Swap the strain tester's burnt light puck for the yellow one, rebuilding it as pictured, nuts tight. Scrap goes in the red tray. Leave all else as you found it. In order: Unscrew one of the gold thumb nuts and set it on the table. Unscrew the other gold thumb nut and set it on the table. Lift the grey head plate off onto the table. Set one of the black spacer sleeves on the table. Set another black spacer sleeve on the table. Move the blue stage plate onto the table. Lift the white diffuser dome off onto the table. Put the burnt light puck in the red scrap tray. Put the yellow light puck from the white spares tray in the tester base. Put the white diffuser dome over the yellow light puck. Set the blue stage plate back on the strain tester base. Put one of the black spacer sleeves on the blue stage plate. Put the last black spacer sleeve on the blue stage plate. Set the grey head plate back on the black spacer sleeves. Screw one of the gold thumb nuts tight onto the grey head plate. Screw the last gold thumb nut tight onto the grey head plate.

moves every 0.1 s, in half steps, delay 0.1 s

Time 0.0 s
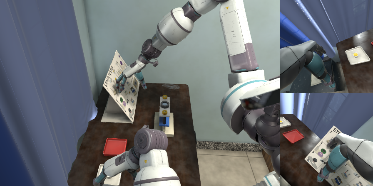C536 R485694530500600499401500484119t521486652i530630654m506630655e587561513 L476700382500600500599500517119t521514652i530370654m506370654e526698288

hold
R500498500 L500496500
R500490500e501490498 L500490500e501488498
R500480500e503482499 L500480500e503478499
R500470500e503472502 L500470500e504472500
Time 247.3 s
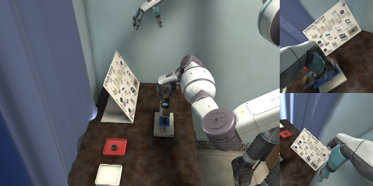C536 R510626590500600500401500484119t521486652i530630654m506630655e614495574 L530702520498600499598502479007t524461653i523421655m509446585e567649399

L500506500502540499500e490480461
L501506502502540499500m500500496
L501506502501540498500
L501504502501540498500
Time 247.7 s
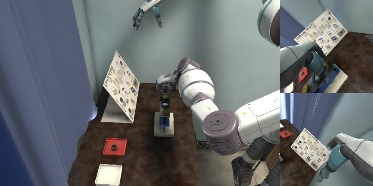C536 R510626590500600500401500484119t521486652i530630654m506630655e614496574 L530702520498600500588502452008t524461653i523421655m509446580e565644392

L501506502502542499500t499466486m500498499
L501506502502542499500e490470476
L502504501500538500500t498473490i505527490m500499499
L501500502500524500500t498491498i501510498m500501500
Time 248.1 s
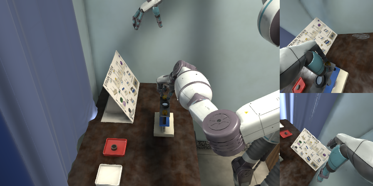C536 R510626590500600500401500484119t521486652i530630654m506630655e614495574 L530702520498600501571502429009t527462653i523421655m509444579e563639386

L503498503501512498500t498501500i500501500
L502496501t498501500i500500499m500501501
L500498500t499501500
Li500500499
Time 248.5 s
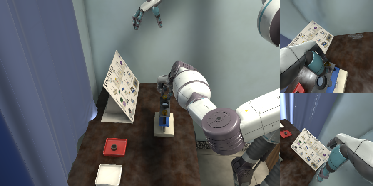C536 R510626591500600500401500484119t521486652i530630654m506630655e614495574 L530701520499600501565502424011t526464653i523419655m509445579e562636385

Lt500502500i500498500
Lt498508499i499493500m500501504
Lt497509499i499491500m500500507
Lt496506500i499495500m500500507
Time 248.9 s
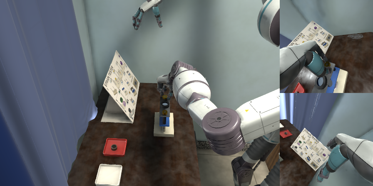C536 R510626590500600500401500484119t521486652i530630654m506630655e614495574 L530701520499600501565502424018t525468653i523415654m509446582e562636385

Lt497502500i500499500m500500508
L500498500m500500506
L500484500t499499500m500500503
L499468498t500502500i500498500m500500503
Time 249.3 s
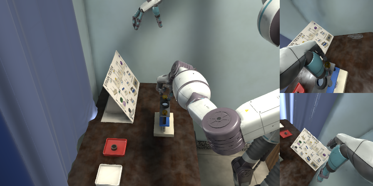C536 R510626590500600500401500484119t521486652i530630654m506630655e614495574 L530701520499600501565502424023t522472653i522412654m509446591e562636385

L501452487500498500500t500506500i499494500m500500502
L501446473500494500500t500510500i499491500e493470473
L502458452500484500500t500511500i499489500e500478459
L501476434500474500500t500511500i500489500
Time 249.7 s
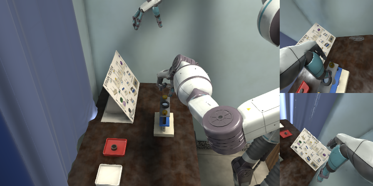C536 R510626590500600500401500484119t521486652i530630654m506630655e614495574 L530690516498600501567502426034t521479653i522405654m509446593e561631381

L503486417499468498500t500511500i500489500
L503486406499466498500t500512500i500489500
L502486402498466499500t500508500i500493500e523500430
L502486402498466501500e524494432
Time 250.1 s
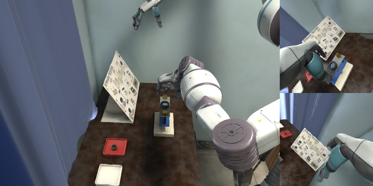C536 R510626590500600500401500484119t521486652i530630654m506630655e614495574 L531687497499600502583502444054t521493653i521390655m509446593e565632368

L502486402498466501500e526496433
L504488402498466499500e529500435
L504488402498466499500e530498439
L502486404498466499500e530496441
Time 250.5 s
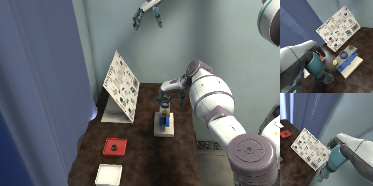C536 R510626590500600500401500484119t521486652i530630654m506630655e614496574 L532683476498600501594502467057t521495653i521389655m509446593e571632353

L503488415498470499500e528494449
L502492427498474499500e524496459
L501492446498480501500e517496471
L501496465498486501500e510496481
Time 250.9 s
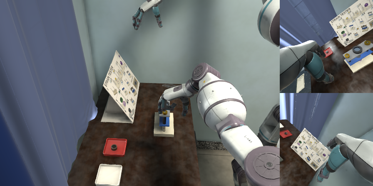C536 R510626590500600500401500484119t521486652i530630654m506630655e614495574 L532680459498600501599502487057t521495653i521389655m509446593e578631341

L500498484e504498493
L499500496e500498500
hold
L500502500499500498500
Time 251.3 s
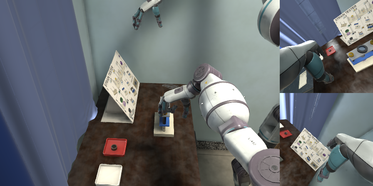C536 R510626590500600500401500484119t521486652i530630654m506630655e614495574 L532680455498600500600502492057t521495653i521389655m509446593e580631338

hold
hold
hold
hold
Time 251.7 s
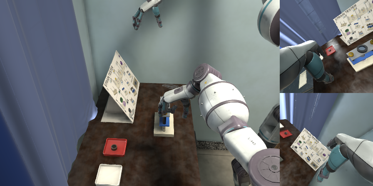C536 R510626590500600500401500484119t521486652i530630654m506630655e614495574 L532680455499600500600501492057t521495653i521389655m509446593e580631338

hold
hold
hold
hold
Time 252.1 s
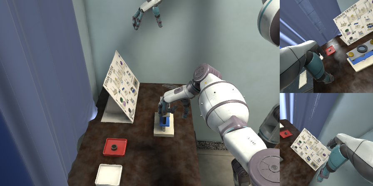C536 R510626590500600500401500484119t521486652i530630654m506630655e614495574 L532680455499600500600501492057t521495653i521389655m509446593e580631338

hold
hold
hold
hold
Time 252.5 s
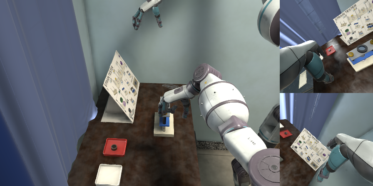C536 R510626590500600500401500484119t521486652i530630654m506630655e614495574 L532680455499600500600501492057t521495653i521389655m509446593e580631338

done
